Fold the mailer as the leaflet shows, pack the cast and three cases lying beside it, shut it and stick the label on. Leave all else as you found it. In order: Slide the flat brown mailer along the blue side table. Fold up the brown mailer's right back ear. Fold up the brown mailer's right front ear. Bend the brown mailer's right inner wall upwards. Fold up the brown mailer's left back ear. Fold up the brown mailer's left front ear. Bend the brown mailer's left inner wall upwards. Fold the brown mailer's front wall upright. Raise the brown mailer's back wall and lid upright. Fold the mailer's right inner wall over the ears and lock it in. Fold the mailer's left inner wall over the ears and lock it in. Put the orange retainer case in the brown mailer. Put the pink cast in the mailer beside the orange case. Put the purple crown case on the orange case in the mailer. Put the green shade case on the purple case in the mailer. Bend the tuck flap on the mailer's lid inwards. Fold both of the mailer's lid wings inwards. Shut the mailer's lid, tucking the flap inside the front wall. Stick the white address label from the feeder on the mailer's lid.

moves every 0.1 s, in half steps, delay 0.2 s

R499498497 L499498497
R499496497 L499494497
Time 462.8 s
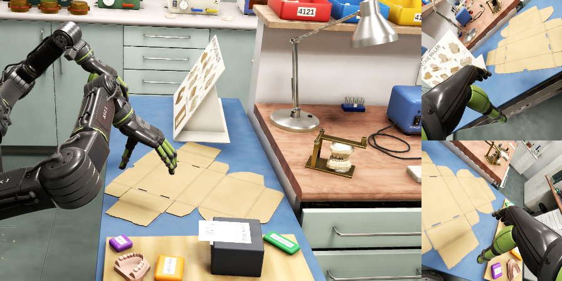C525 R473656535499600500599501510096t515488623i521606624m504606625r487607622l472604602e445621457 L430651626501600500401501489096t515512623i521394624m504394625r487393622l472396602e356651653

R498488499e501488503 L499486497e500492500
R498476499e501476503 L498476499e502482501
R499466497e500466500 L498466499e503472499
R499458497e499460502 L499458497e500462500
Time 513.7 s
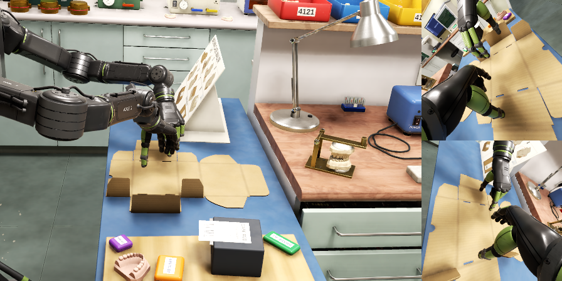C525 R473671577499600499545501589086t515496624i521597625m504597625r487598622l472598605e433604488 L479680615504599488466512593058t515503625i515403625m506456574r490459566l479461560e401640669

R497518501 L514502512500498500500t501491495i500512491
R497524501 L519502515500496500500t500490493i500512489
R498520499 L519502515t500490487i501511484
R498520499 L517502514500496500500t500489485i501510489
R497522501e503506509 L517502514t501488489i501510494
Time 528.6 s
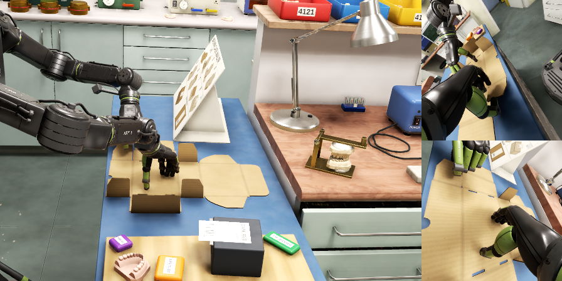C525 R474690579500600499545501589079t514503625i521597625m504595624r487598622l472598605e434615494 L448685620502599489482512598018t517477606i517430608m506457574r490460566l478461560e380645683

L502480465
L504482459
L504488452
L505498447t500497502
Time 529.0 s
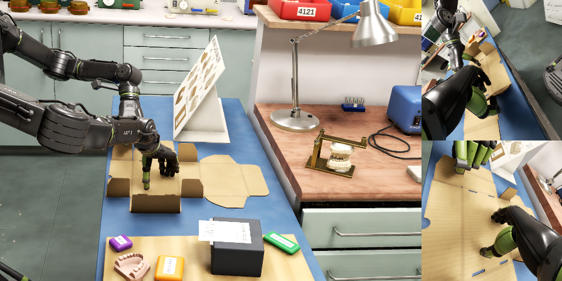C525 R474690579500600499545501589078t514503625i521597625m504595624r487598622l472598605e434615494 L449680614503599488482512598014t517473603i517430608m506457574r490460566l478461560e383645681

L504510445t500500503
L504522442t500503505
L503534446t500506505
L505536447t500506503
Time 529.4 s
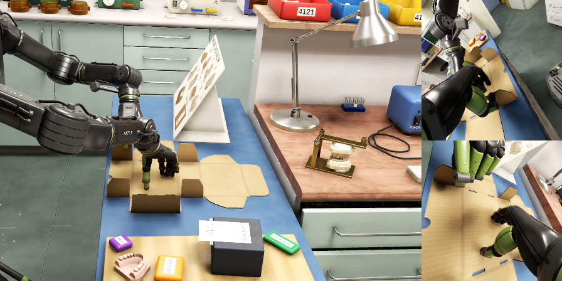C525 R474690579500600499545501589078t514503625i521597625m504595624r487598622l472598605e434615494 L449681603502599489483512598011t517470605i517430608m506457574r490460566l478461560e388647676

L505540457t500505502
L503546468t499504502
L510520485500498500500t499503501
L526472501500496500500t499502500
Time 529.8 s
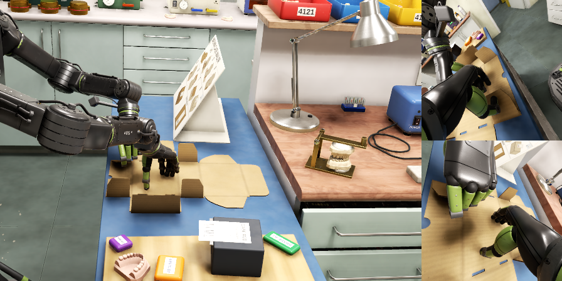C525 R474690579500600499545501589078t514503625i521597625m504595624r487598622l472598605e434615494 L450690595502599488482512598017t517476608i517430608m506457574r490460566l478461560e389651669

L545444519500494500500t500501499
L557442534500490500500
L555458550500490500500t500499499
L548474564500492500500t500498499
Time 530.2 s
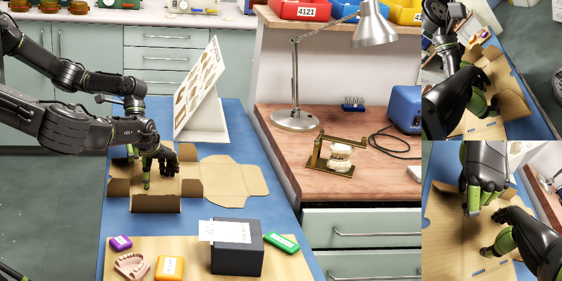C525 R474690579500600499545501589078t514503625i521597625m504595624r487598622l472598605e434615494 L458682598502599488478512597019t517478607i517430608m506457574r490460566l478461560e394647669

L538488572500494500500
L529498581500494500500
L523504584500494500500
L520506584e489482526
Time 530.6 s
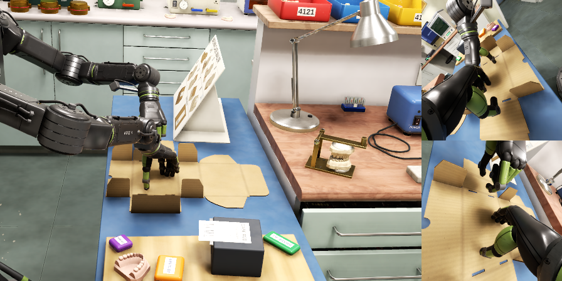C525 R474690579500600499545501589079t514503625i521597625m504595624r487598622l472598605e434615494 L467679616503599488472512595017t517476606i517430608m506457574r490460566l478461560e395643673

L517512585501496498500
L509522586
L499536587
L492548586
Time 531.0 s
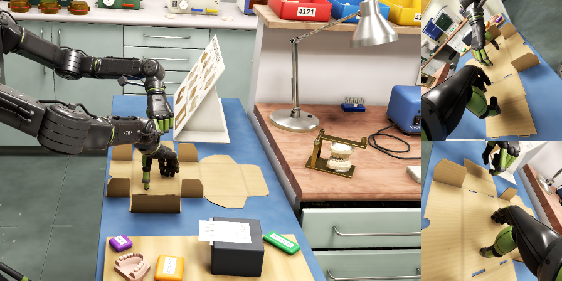C525 R474690579500600499545501589079t514503625i521597625m504595624r487598622l472598605e434615494 L470682635504599488470513595017t517476606i517430608m506457574r490460566l478461560e392641678

L491544569
L495520533
hold
hold
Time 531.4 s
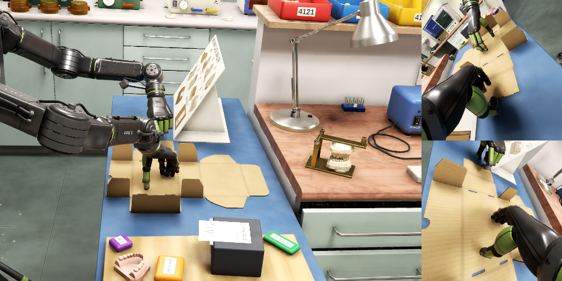C525 R474690579500600499545501589079t514502625i521597625m504594624r487598622l472598605e434615494 L468689647504599488470513595017t517476606i517430608m506457574r490460566l478461560e389641680

hold
hold
hold
L499496494
hold
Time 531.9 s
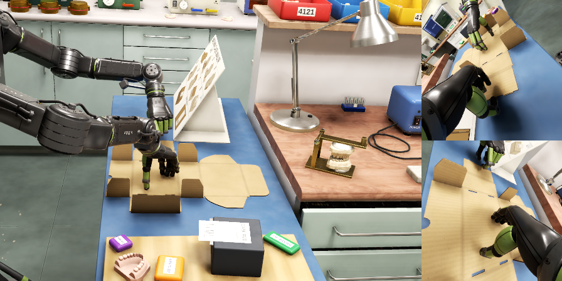C525 R474690579500600499545501589079t514503625i521597625m504595624r487598622l472598605e434615494 L468689647504599488470512595017t517476606i517430608m506457574r490460566l478461560e389641680

hold
hold
L498512499
L497522501
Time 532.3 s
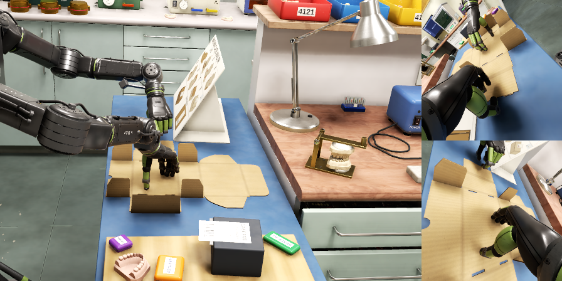C525 R474690579500600499545501589079t514503625i521597625m504595624r487598622l472598605e434615494 L468689646504599488470512595017t517476606i517430608m506457574r490460566l478461560e389641680

L497522501
L501512498
hold
L501500498
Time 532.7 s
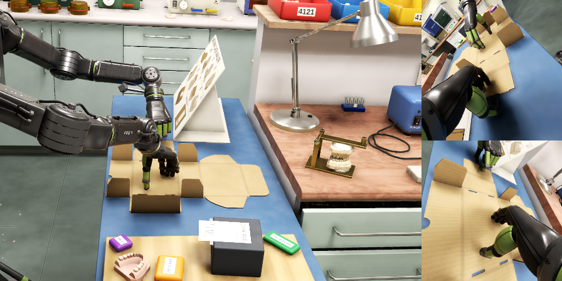C525 R474690579500600499545501589079t514503625i521597625m504595624r487598622l472598605e434615494 L468693647504599488470512595017t517476606i517430608m506457574r490460566l478461560e388643679

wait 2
L501500491
L503502485
L504502481
L502500482
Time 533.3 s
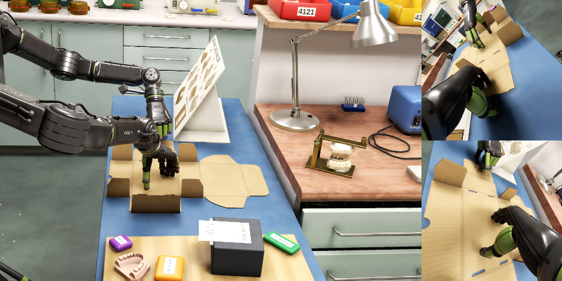C525 R474690579500600499545501589079t514503625i521597625m504595624r487598622l472598605e434615494 L468693645504599489470512595017t517476606i517430608m506457574r490460566l478461560e389643679

L500494486
L500488490499500502500
L500484493t501498500
L500482493t502497499
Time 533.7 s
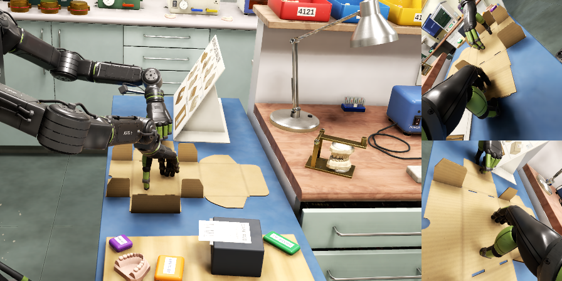C525 R474690579500600499545501589079t514502625i521597625m504594624r487598622l472598605e434615494 L468692644504599489470512595019t516478607i517430608m506457574r490460566l478461560e389643679

L500486493
Lt502496499
Lt502496498
Lt502495498
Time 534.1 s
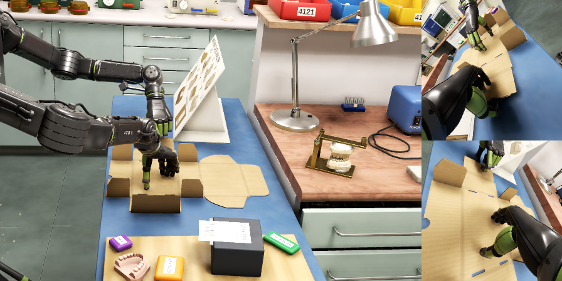C525 R474690579500600499545501589079t514502625i521597625m504594624r487598622l472598605e434615494 L468690644504599489470512595020t516478607i517430608m506457574r490460566l478461560e389642679

L501496491
L501484484t503495498
L503470475t503494498
L502462465
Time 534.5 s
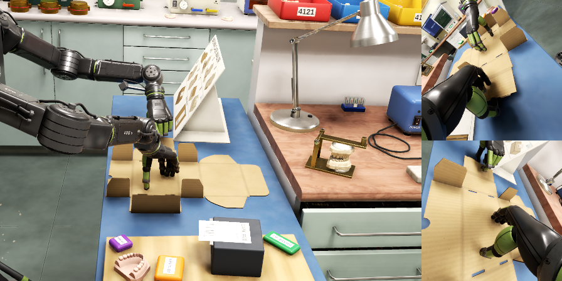C525 R474690579500600499545501589079t514502625i521597625m504594624r487598622l472598605e434615494 L468689644504599489470512595019t516478607i517430608m506457574r490460566l478461560e389642679

L501464460t502493498
L504470452
L504478445t501493498e511496495
L505492440t501492499
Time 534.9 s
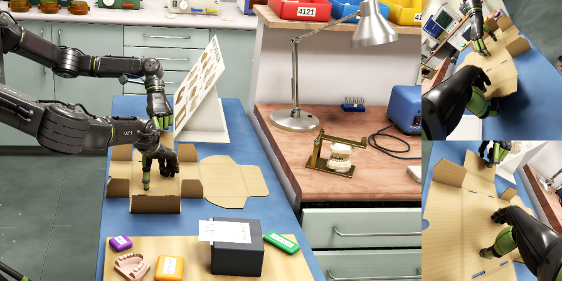C525 R474690579500600499545501589080t514500625i521597625m504593624r487598622l472598605e434615493 L469681639504599489470512595019t518477606i517430608m506457574r490460566l478461560e390640680

L504504437
L506514434
R492542487 L506522434t500501504
L506530439t499505505
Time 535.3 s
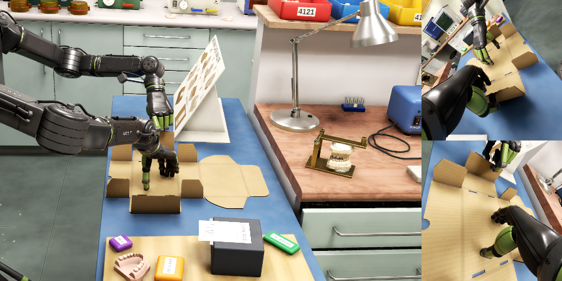C525 R474690579500600499545501589079t514501625i521597625m504594624r487598622l472598605e434615494 L470680625504599489470512595010t519468603i517430608m506457574r490460566l478461560e394641677

L505532443t499505503
L503540453t499505502
L503540463t499504502
L504510459
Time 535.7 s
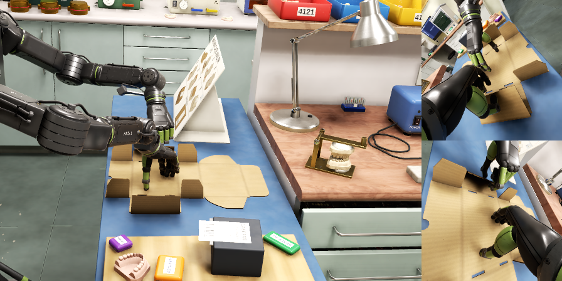C525 R474690579500600499545501589080t514501625i521597625m504593624r487598622l472598605e434615494 L471687614503599488470512595016t517475607i517430608m506457574r490460566l478461560e396645670

L505474450
L506448456t500501500
L504438469
L502432480t500500499
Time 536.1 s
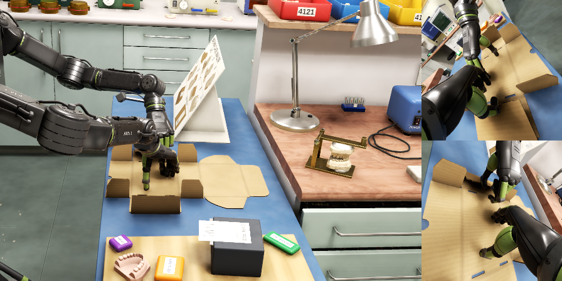C525 R474690579500600499545501589080t514500625i521597625m504593624r487598622l472598605e434615494 L472683606504599489470512595018t517476608i517430608m506457574r490460566l478461560e399645667

L503434485
L501458491t500499499
hold
hold
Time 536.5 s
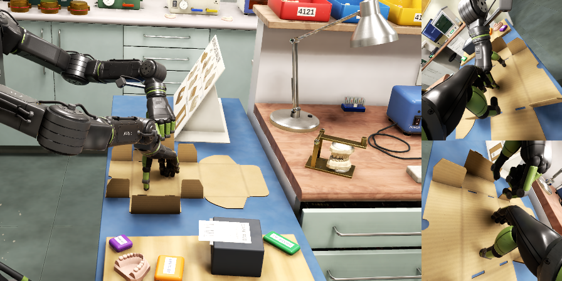C525 R474690579500600499545501589080t514500625i521597625m504593624r487598622l472598605e434615494 L472670603504599488470512595018t517476607i517430608m506457574r490460566l478461560e402641667

hold
hold
hold
L503500499
hold
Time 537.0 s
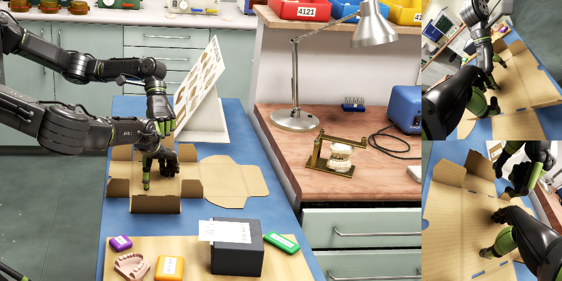C525 R474690579500600499545501589080t514500624i521597625m504593624r487598622l472598605e434615494 L472671603504599488470512595017t517476606i517430608m506457574r490460566l478461560e402641667

hold
hold
R489520488 L477500506506500487500t499506500i499494500
R489498488 L453498512513500477500
R491478492 L440498513514502473500e447504556
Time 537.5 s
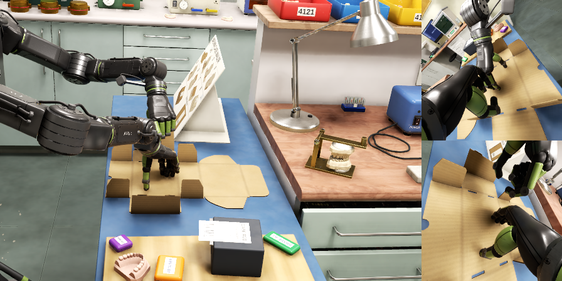C525 R474690579500600499545501589081t514500625i521598625m504595624r487598622l472598605e434615493 L471671604507599490470511595019t517477606i517429608m506457574r490460566l478461560e400641669

R493462500500498500500t500498500m500500501 L440496510514502473500
R497466515497492501500t500498500 L442496511513502475500
R497486522496490502500 L454496510509502480500
hold
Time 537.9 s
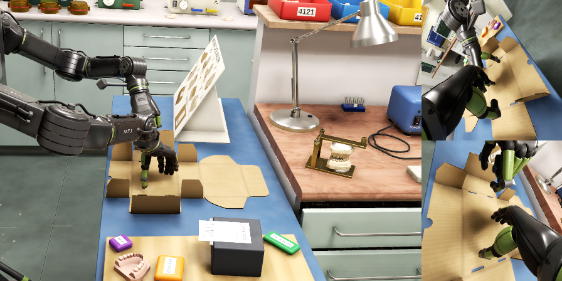C525 R473685579499600498543502590086t515497624i521597625m504598625r487598622l472598605e434612492 L460670606526597500473507596026t516482606i516424608m506457574r490460566l478461560e389642679

L496500499
hold
hold
hold
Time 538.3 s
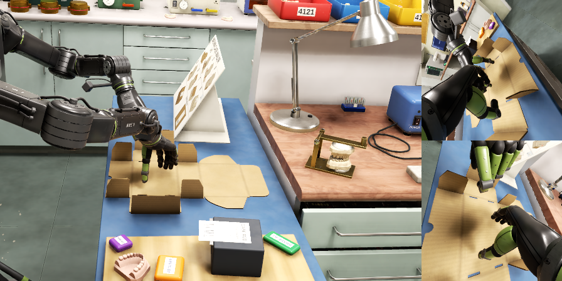C525 R473685581498600497541503591086t515496624i521597625m504597625r487598622l472598605e435612494 L457671607530595502474506596026t516482606i516424608m506457574r490460566l478461560e387642681

R499496509498498499500 L491496503502500497500
R504496519498496499500 L484496506505500493500
R505498525497494501500 L472498510506502487500
R502502526494492501500 L460500509510502482500
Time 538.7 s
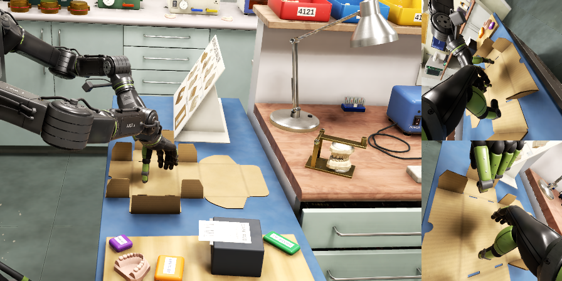C525 R473685582499600497540504592086t515496624i521597625m504597625r487598622l472598605e435612496 L456670608532595503474506596026t516482606i516424608m506457574r490460566l478461560e385642682

R499510519497492501500 L457500509511500481500
R498518511 L459500506510502482500
R497522501500498500500 L467500506509502484500
R498524499 L472502505507500486500
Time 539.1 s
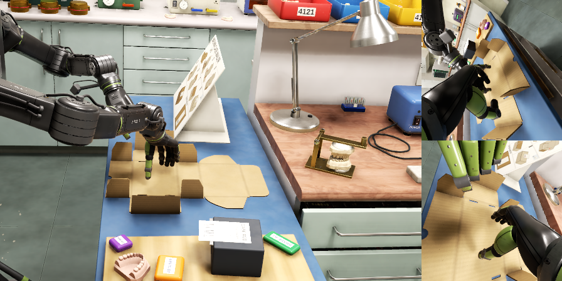C525 R474687587498600494535506594086t515496624i521597625m504597625r487598622l472598605e436614502 L448670610544589509475502597026t516482606i516424608m506457574r490460566l478461560e378642687

R498526499 L483510503504500491500
R498528496 L492518502503500495500
R497536493 L502522501
R496544492m500504501 L506522499
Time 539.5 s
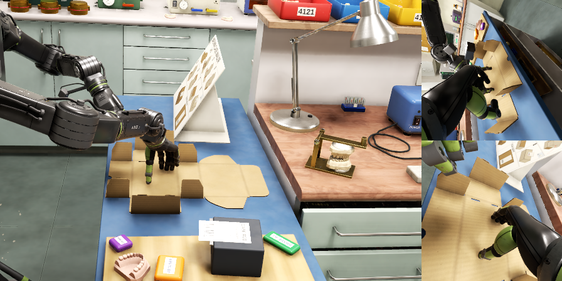C525 R474690587499600496534504594085t515496624i521597625m504594624r487598622l472598605e436617503 L444672612551585513476500597026t516482606i516424608m506457574r490460566l478461560e373643689

R496546492i500501500m500505502 L507516500
Rm500506502
Ri500502500m500507502 L503502502
Rm499508502
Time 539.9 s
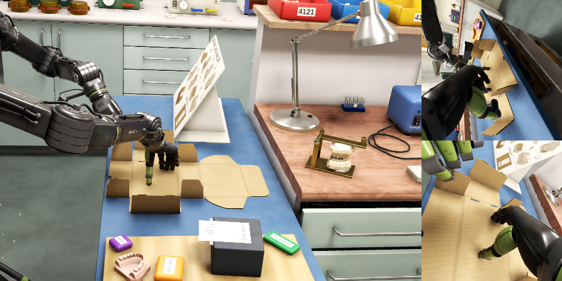C525 R474691588501600500534500594084t515496624i521596625m505593624r487598622l472598605e435618502 L445675611552585513476500597026t516482606i516424608m506457574r490460566l478461560e372644688

Ri500503500m499509502
Rt500501500m499510502
Ri500504500m499511502 L506500502
Rm499512502 L509500504
Rm498513502
Ri500504499
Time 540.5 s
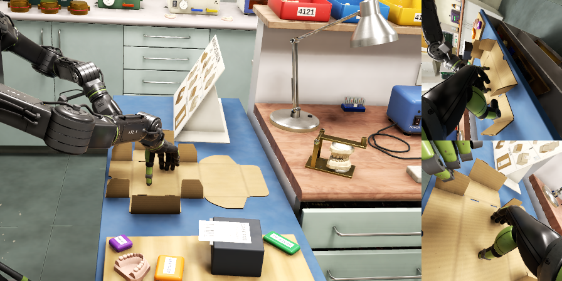C525 R474691587501600500534500594084t515496624i521596626m505594625r487598622l472598605e435618502 L445675611551585513476500597026t516482606i516424608m506457574r490460566l478461560e372644688

Rm498514502
Rm498516502
Rt499502500m498517502 L504508501t501495500i501505500
Ri500498500 L506520499
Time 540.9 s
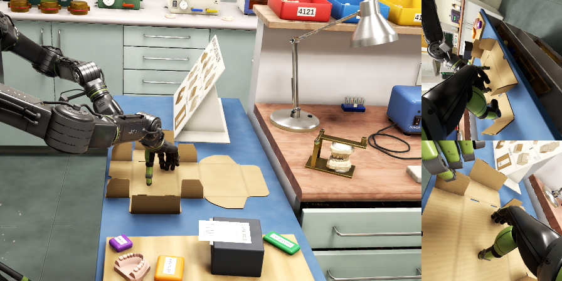C525 R474691588502600500534500594086t515495624i521600625m505593624r487598622l472598605e435618502 L445675612551585513476500597026t516482606i516424608m506457574r490460566l478461560e372644688

Rm497518502 L506530499i501505500
L507534500i500505500
Rt500503501 L507526500i500505500
Rm497518501 L507514500500502500500t499502500i500505500
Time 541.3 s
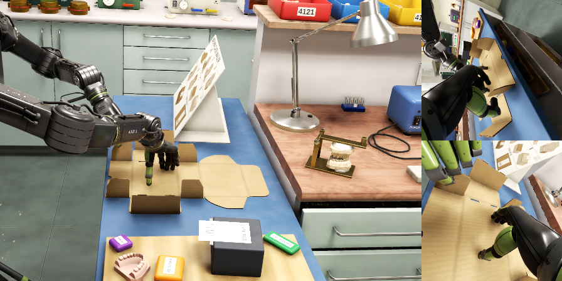C525 R474691588502600500534500594085t515496624i521598625m504593624r487598622l472598605e435618502 L445679611551585513476500597019t517477606i517430608m506457574r490460566l478461560e371646687

L504506501t499504500i501505500
Rm497519501 Li501505500
Li501505500
Lt500501500i500505500
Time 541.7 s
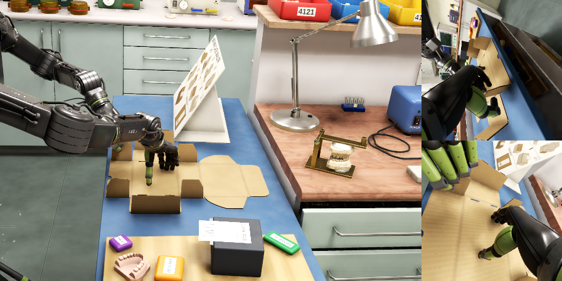C525 R474691588502600500534500594085t515496624i521598625m504594624r487598622l472598605e435618502 L446682611552585513476500597018t516479606i518436608m506457574r490460566l478461560e371646687

Li500505500
Rm497520500 Li500505500
Li501505500
Li501505500
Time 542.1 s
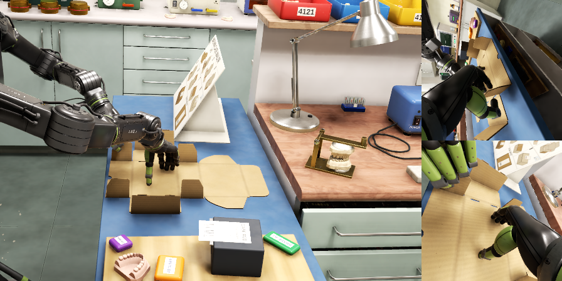C525 R474691587502600500534500594085t515496624i521598625m504594624r487598622l472598605e435618502 L446682611552585513476500597016t516481607i518442608m506457574r490460566l478461560e371646687

Li501505499
Rm497520500 Lt500496499i500503498m500500499r500500499
Lt500497500i500502500m500499500r499500500
Lt501495500i500501500m500500501r500500501
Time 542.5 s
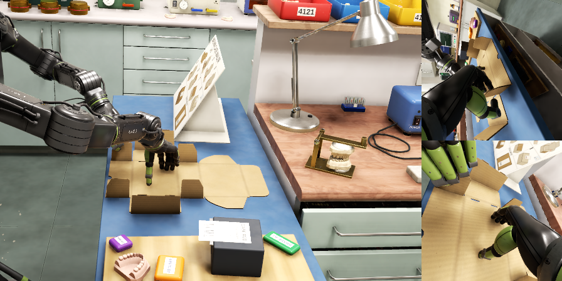C525 R474691587501600499534500594085t515497625i521598625m504594624r487598622l472598605e435618502 L446682611552585513476500597013t516481606i519447608m506457574r490460566l478461560e371646687

Rm497521500 Lt501496500m500500501r500500501
Lt501495500i500501500
Rt500501500 L513496502t501495500
L528488502t500495500
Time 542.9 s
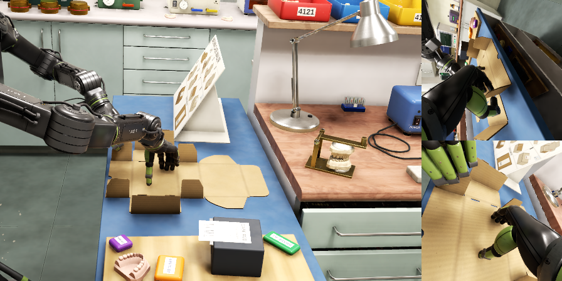C525 R474691587501600499534500594085t515497625i521598625m504594624r487598622l472598605e435618502 L446682611552585513476500597006t517474606i519448608m506457574r490460567l478460560e371646687

Rm496521500 L539484503498500506500t500495500
L544488503496500517500t500495500
L543492505493498524500t500495500
L542496507491498530500t500495500
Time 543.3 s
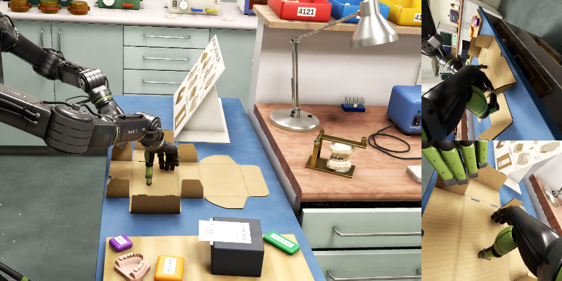C525 R474691587502600499534500594085t515497624i521598625m504594624r487598622l472598605e435618502 L451679611549586512476500597001t518468607i519449608m506457574r490460567l478460560e377644685

L542500507493500532500t500495500
L545506504494502527500t500495500
L545514504495500521500t500495500
Rm496522499 L545520504497500515500t500495500
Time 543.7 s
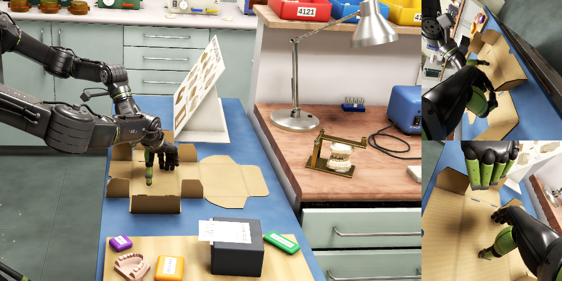C525 R474691587501600499534500594085t515497624i521598625m504594624r487598622l472598605e435618502 L458679612530595508476500597000t518463607i519449608m506457574r490460567l478460560e387642681

L542524502499500509500t501495497i501505497m500500499r500500499l501500499
L539530500498500503500t501490493i502511493m500500497r500500497l501500498
Ri500499500 L532526500t502485489i503515489l501500497
Rt500500501 L519516501t502487491i503513491m500500497r500500497
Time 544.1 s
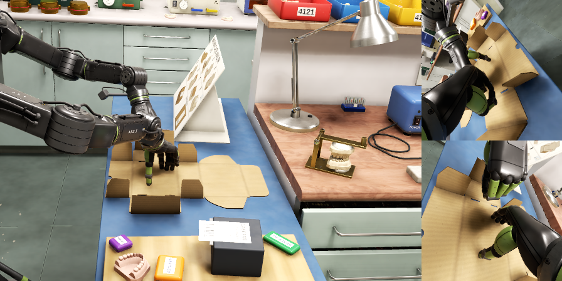C525 R474691587501600499534500594085t515497624i521598625m504595624r487598622l472598605e435618502 L467684612520598505476500597000t518459606i519449608m506457573r490460565l479460559e393642675

Rt501500500 Lt501492494i501508494m500500497r500500497l501500497
Rt501500500 L503502502t501497497i501503498m500500497r500500497
Rt500500499m498515500 Lt500500498i500500499m500500497r500500497l500500498
Rt500501500i499500501m501500501 Lt500500499m500500497r500500497l500500498
